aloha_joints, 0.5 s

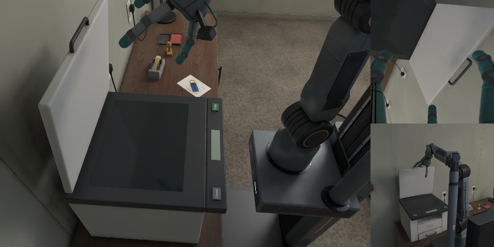R joints -18 -3 75 -36 81 -5, 512 89 657, 67 0 -74, 74 0 67, 142, tips 0 -82 147, 71 41 147, -71 41 147. Torso joints 530. Camera 420 573 960, 2 -64 -76, -100 -6 2
[-0.306, -0.059, 1.301, -0.628, 1.418, -0.089, 1.00, 0.000, -0.082, 0.147, 0.071, 0.041, 0.147, -0.071, 0.041, 0.147, 0.530]

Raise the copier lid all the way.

done
